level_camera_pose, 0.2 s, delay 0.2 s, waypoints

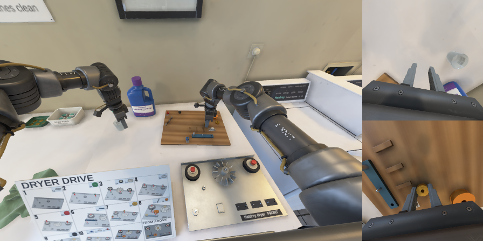R 173 582 574, -1 100 0, 14 0 99, 27. L -318 482 471, 0 100 0, -60 0 80, 31. Base. Camera 612, 0 69 72, 100 0 0
R543646394499600500514500599027 L421621368500600500440500580031 B500500500

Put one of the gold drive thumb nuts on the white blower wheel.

R540635388499600500460500592021 L421620368500600500441500581031
